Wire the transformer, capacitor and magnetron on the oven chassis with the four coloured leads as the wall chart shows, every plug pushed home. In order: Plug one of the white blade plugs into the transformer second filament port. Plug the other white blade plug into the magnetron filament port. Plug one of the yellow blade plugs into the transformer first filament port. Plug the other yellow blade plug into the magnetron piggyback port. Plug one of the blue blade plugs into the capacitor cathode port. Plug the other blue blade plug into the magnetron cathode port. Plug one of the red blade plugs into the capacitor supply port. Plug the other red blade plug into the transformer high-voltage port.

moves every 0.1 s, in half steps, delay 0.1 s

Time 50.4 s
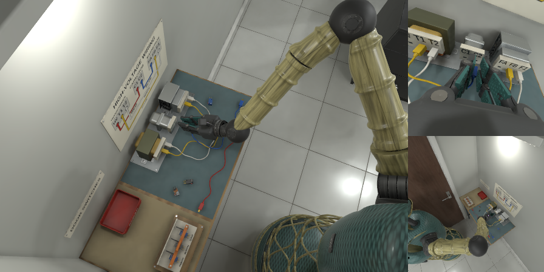C568 R486788377420550533538500592013e597666399

hold
hold
R497500501
R493498502
R490498503502500501500
R490498503
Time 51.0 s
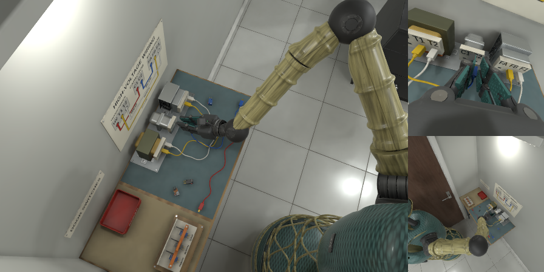C568 R484788377420550533538500592013e597666399

R490498503
R490500503
R490500503
R490500505
R487500506
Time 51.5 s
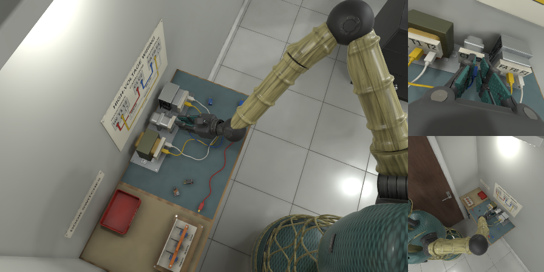C568 R482788378420550533538500592013e596666398

R484500507
R483500506
R480500507
R482500508
R484500509
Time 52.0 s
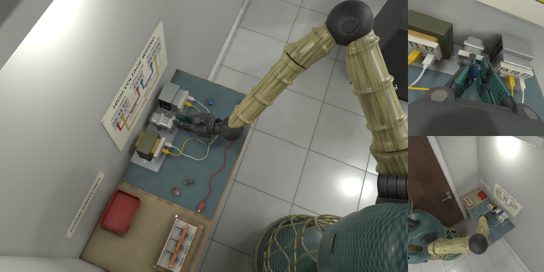C568 R481788379421552533538500593013e595666397

hold
hold
R492500503
R499500502502500505510
R500500500501500503504
hold
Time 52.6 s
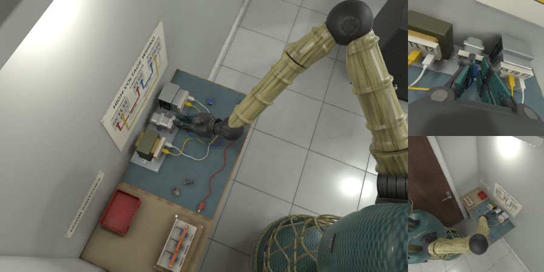C568 R481788379420551533538500593020e595666398

hold
hold
hold
hold
hold
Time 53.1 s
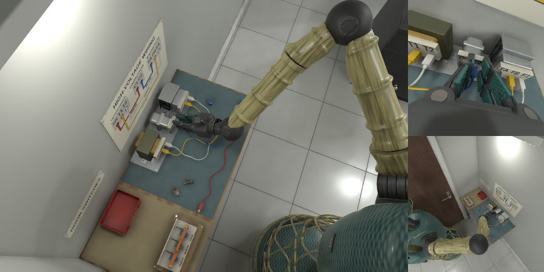C568 R481788379420550533538500592017e595667398

R514484492
R530468490499502497500e525464486
R551462496498518495500e522446470
R564464506498534495500e513440456
R569478516497548492500
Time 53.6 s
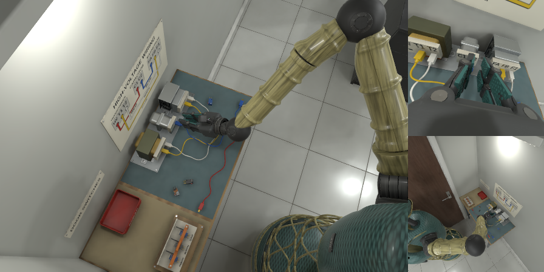C568 R489782378424552539546500589017e599660395

R570490525495558492500
R570496529495562492500
R572498530496562494540
R572500530495564496540e479484466
R571504532497564497540
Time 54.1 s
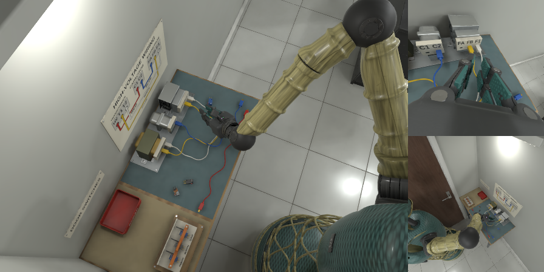C568 R508779385456558568584501554020e597650384

R569508531499564497531
R569514531501564498500
R569518531503564497500
R568524530505562498500
R566526530507562498500
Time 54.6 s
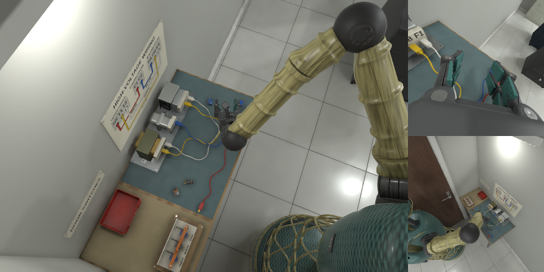C568 R527782394501558581600500498059e591651381

R563528531508558497500
R550532530506542496500
R535534526505526498500
R520526516504514500500
R507514509
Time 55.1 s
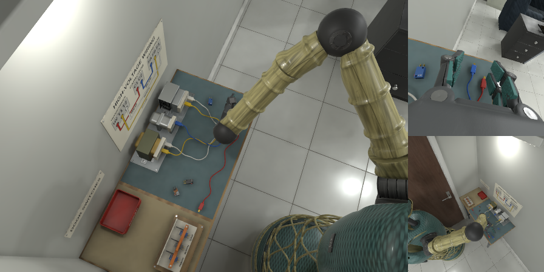C568 R540790402533554578592500461059e585659383

R501506503501500498500
hold
hold
hold
R505514508503500499464
R511530517
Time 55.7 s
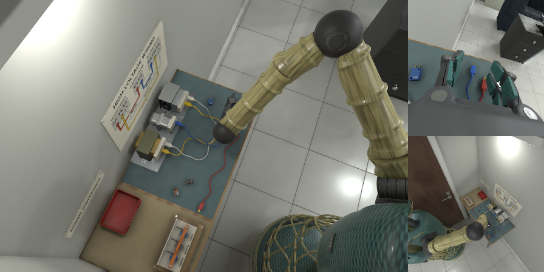C568 R540792403534553578592500460059e583661384

R509536521504498500500
R508532518504498500500
R505520508
R503508503
R502504501500500500500
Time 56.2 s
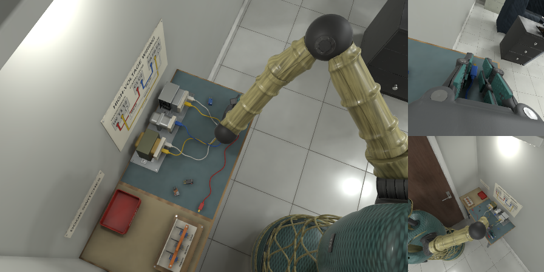C568 R543799407534550580592500461023e579666385

hold
hold
R502504501500500500490
R502504501500500500490
R502504501500500500490
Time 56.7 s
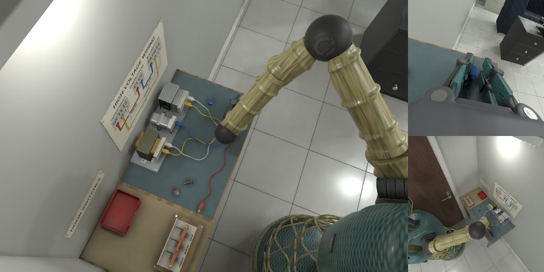C568 R543799407534550580592500461020e579666385

R499502502500500500486
hold
hold
hold
hold
R497482492497496501500
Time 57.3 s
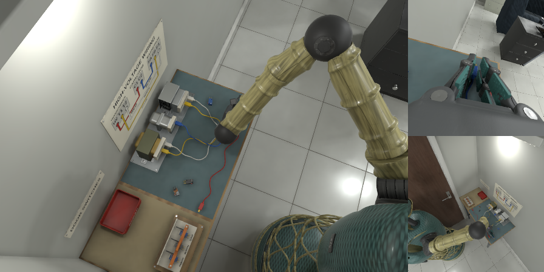C568 R543799407534550580592500461013e579666385

R490458481496490500500
R486430471495484502500
R477412465495476502500
R466408465493466502500
R459414473493458502500
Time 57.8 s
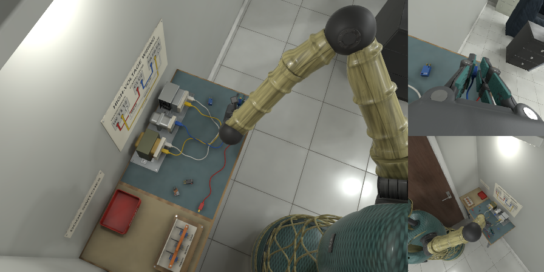C568 R537781400518555582598500479013e591651381

R451424481493450502500
R447432486493444502500
R445442487496442500500
R443454487497442501500
R441474486497440501500
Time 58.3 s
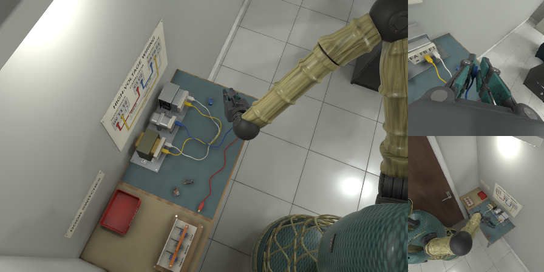C568 R523764396476559577596500530013e612641383

R443492487500438500500
R443514487503440503500
R443534487504440506500
R443552487506442507500
R445562487505444508500
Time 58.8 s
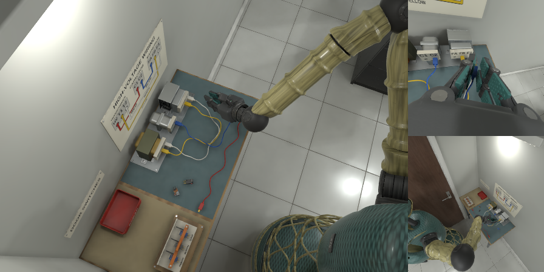C568 R508767392441557557569499572013e619646393

R442570490505448510500
R443574497503456510500
R453568505502472507500e481580550
R463552512500488504500e473554526
R476532506e478534513
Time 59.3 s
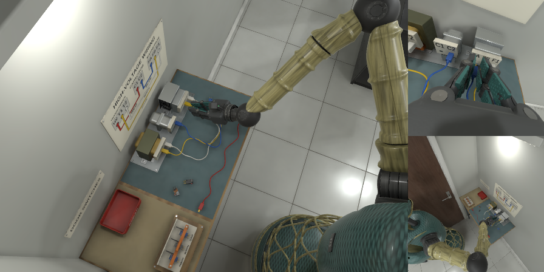C568 R494785391420551533539500592013e617668410

R490518503
R497506503
R499502502500500500500
hold
hold
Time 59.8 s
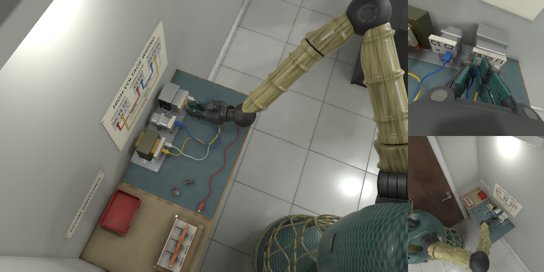C568 R492788392420550533538500593013e614673412

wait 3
R498500499
R494500500
R489500502
R489498502
R490498503
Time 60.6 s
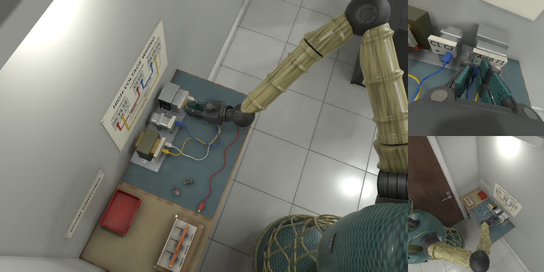C568 R490788393420550533538500592013e612673411

R490498503
R490498503
R489498502
R488498504
R487498506
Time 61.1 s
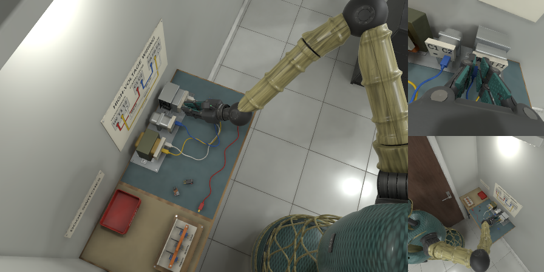C568 R488788393420551533538500592013e611673411

R484498507
R483498506
R483500506
hold
hold
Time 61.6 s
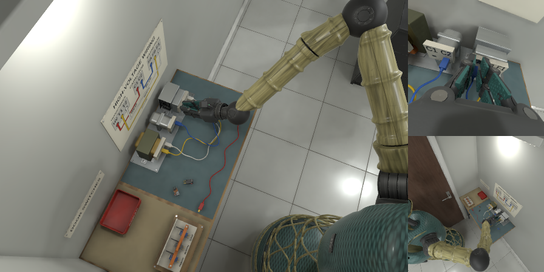C568 R487788394421552532538500592013e610672410

R492500503502500505500
R500500500502500505510
R501500498503500503504
R501500498501500503500
hold
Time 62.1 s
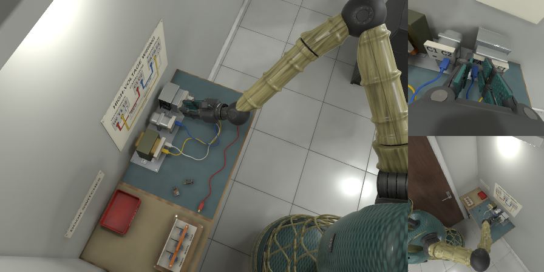C568 R487788394420551533538500593022e610673411

hold
hold
hold
R514484492
R528468487499502497500e521462485
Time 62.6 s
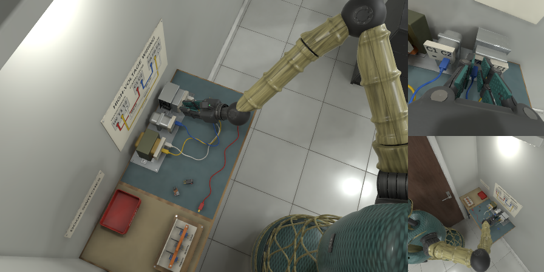C568 R487788394420550533538500593017e612673411

R548460486498518495500
R561464485497534492500
R568480490497548492500
R570490497497558492500
R569496499495564492500e451458443
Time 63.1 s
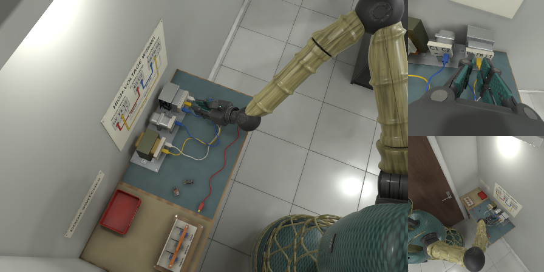C568 R500780391431554548557500582017e613661403

R568496496494564493540e450466446
R569498493495564496540e453478454
R569504494497564497540
R568510496497566497525
R567512494499566497500
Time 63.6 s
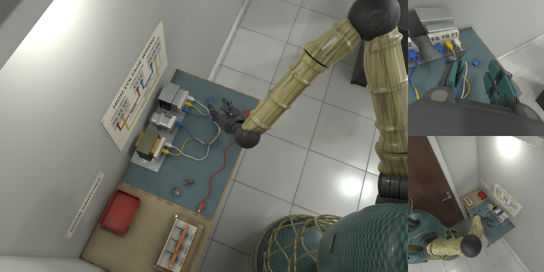C568 R521779390474559576595501531060e600654390

R567518494503564497500
R565522493505564498500
R563526492507564498500
R560526493508558497500
R549530500506544496500
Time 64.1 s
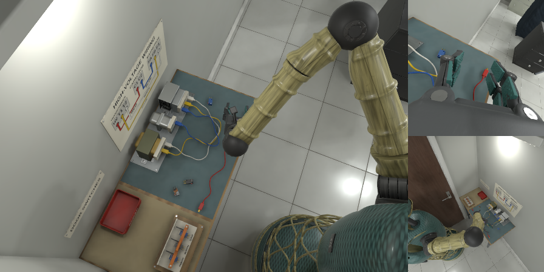C568 R538785389521556580596501474060e588660387

R535534509505528498500
R520528510503514497500
R508516507
hold
hold
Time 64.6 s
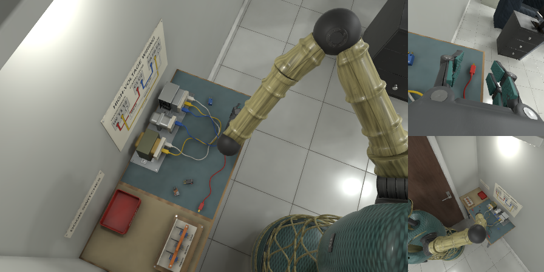C568 R545791391537553576590500457060e584664388

hold
R500502500
hold
hold
R503514508503502499466
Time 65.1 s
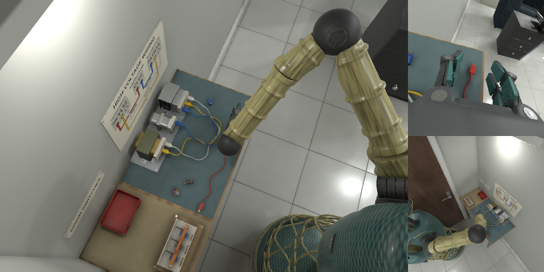C568 R545792391537553576590500457060e584664388

R506530517504502500500
R507536520505500498500
R508530518
R506520511
R502508505502500501500
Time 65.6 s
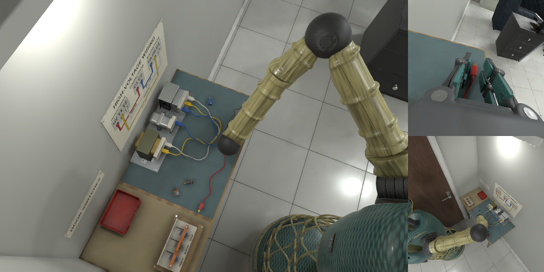C568 R547798395538550578590500456026e580669389

hold
hold
R502502501500500500473
hold
hold
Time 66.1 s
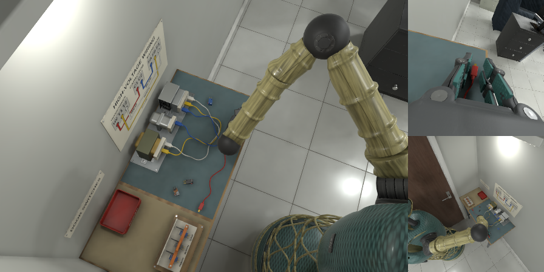C568 R547799396538550578590500456025e580670389

hold
hold
hold
R495478492497496501500
R488452480496490500500
R480426469495482502500
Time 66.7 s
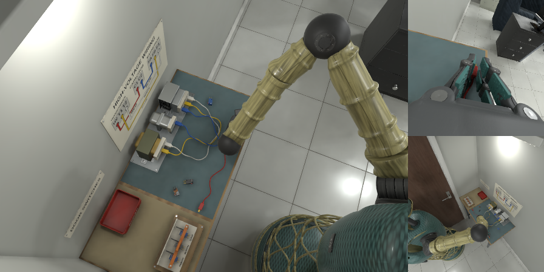C568 R546796395536551578591500458013e583666388

R472412461495474502500
R459410463493464502500e555438485
R446416466493454502500
R438426472493448502500
R433434474495444502500
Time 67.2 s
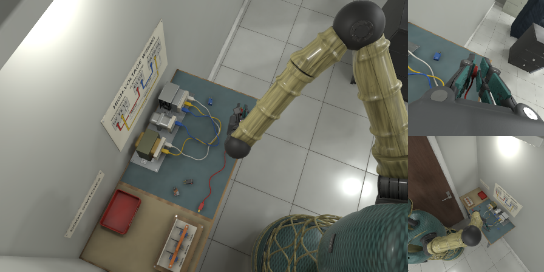C568 R537776386512556582599500485013e594652385

R428444474496442500500
R427456474496440500500
R427476474497440501500
R427494474501440503500
R425516473503438503500
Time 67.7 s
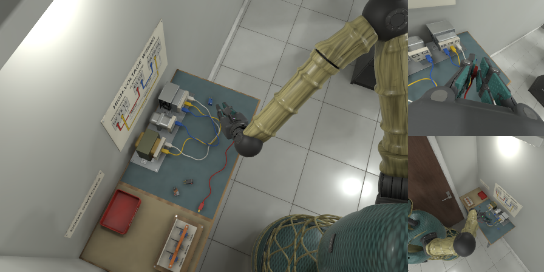C568 R516762378465559573590500543013e608646387

R425534471505438504500
R427550472506440507500
R428560474505442508500
R429570479503448508500
R430574486503454508500
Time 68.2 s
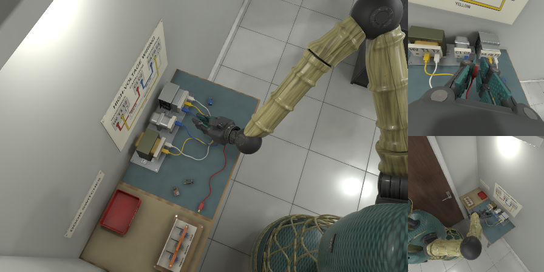C568 R495774370429554546554499584013e603660398

R441566498502470507500
R458554508500486504500
R476536508
R487522506
hold
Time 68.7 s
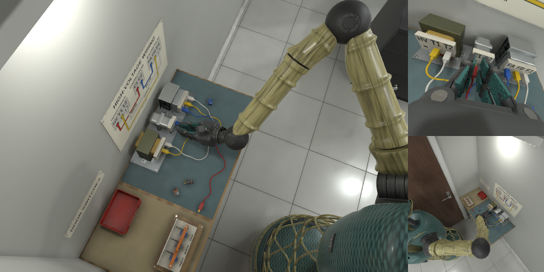C568 R484787370420550533538499593013e597672403

hold
hold
hold
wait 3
R498500499
R493500502e495498496
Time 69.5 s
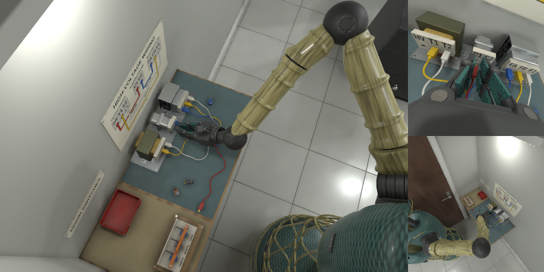C568 R483788371420550533538500593013e596673403

R490498503499500502500e494496493
R490498503e495500496
R490498503e496502499
R490500503e494502498
R490500503e494502498
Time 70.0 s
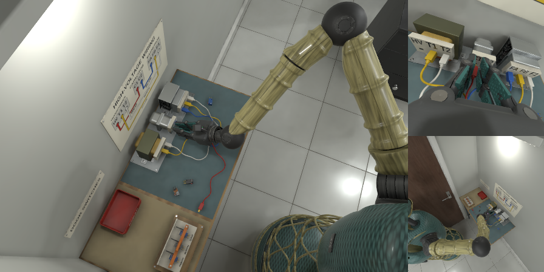C568 R480788372420550533538500593013e595673402

R490500503e494502498
R488500504e494502498
R484500507e494504498
R482500508e494506500
R480500507
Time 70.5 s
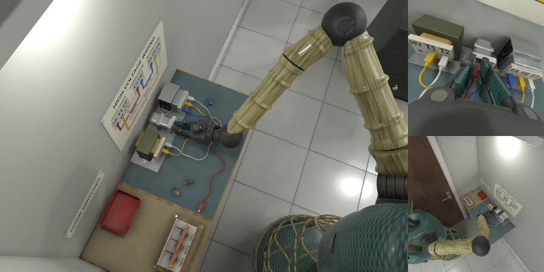C568 R479788372420551532538500593013e594673402

R477500510
hold
hold
hold
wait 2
R492500503
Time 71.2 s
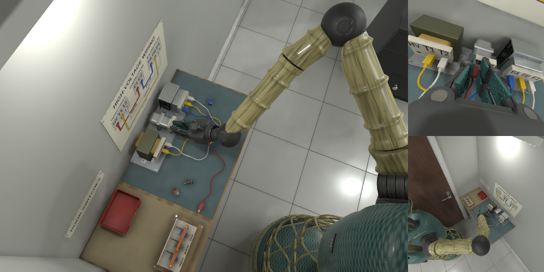C568 R478788372421551532538500593013e594672401

R499500502503500503510
R500500500503500503504
hold
hold
hold
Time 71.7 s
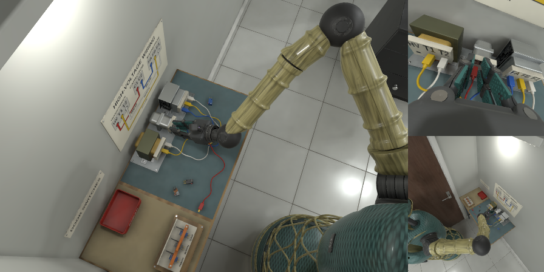C568 R478788372420550533538500593017e594673402

hold
hold
R514484492
R526468482499498497500
R537462465498484495500
R541464445498470493500
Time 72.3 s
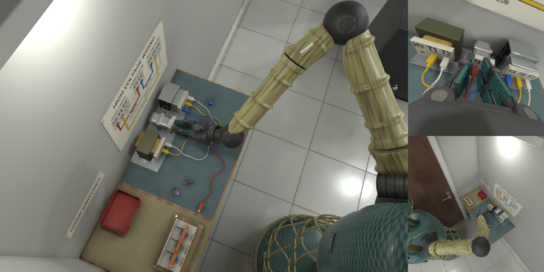C568 R482784370420551531536500593017e600669402

R539476433498456493500e559478514
R534488423498446493500
R531494420499442491500
R529496419501440492540
R532500418500440494540
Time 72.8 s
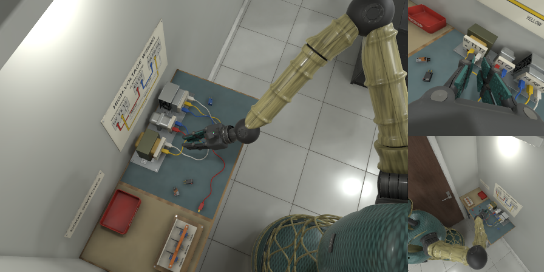C568 R491779353417556498497500600017e611666406

R532504418500440496540
R531508420501440498500
R529514419500440500500
R527522418497442503500
R527526418496442505500
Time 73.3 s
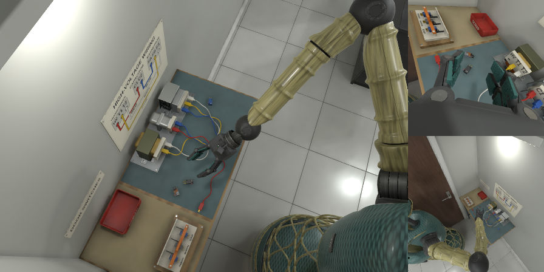C568 R499781330433559456445499584060e615673413

R528528423496442505500
R524530426494446504500
R514532441492462503500
R503534458494478504500e471576514
R497526475497488503500e479554509
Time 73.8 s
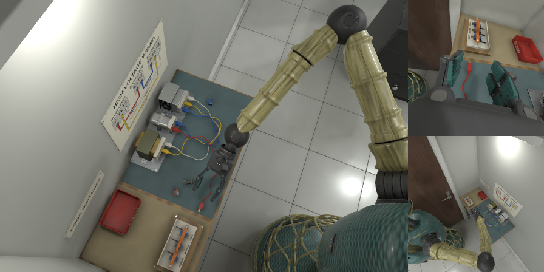C568 R506789310458555428413500550060e608695420

R496516488497496501500e488530504
R498506493e497514503
Re499506502
hold
hold
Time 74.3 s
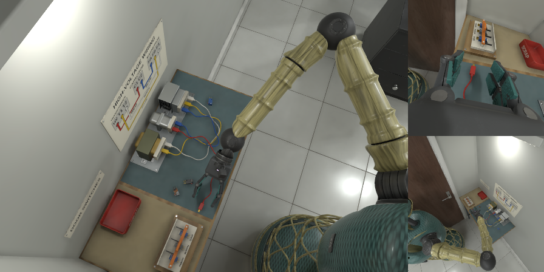C568 R505793307461553424411500545060e605703421

R497516492497498501468
R493532484
R489536483496498500500
R489530483
R496520488497498501500
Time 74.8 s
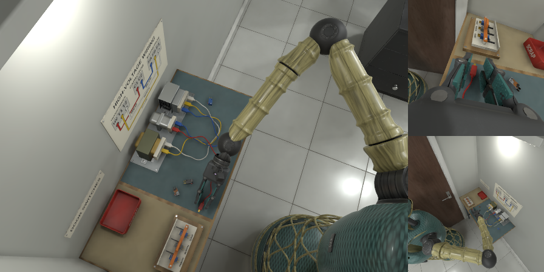C568 R503799304463551423410500544028e601709422

R498510493
hold
hold
R499504497500500500472
hold
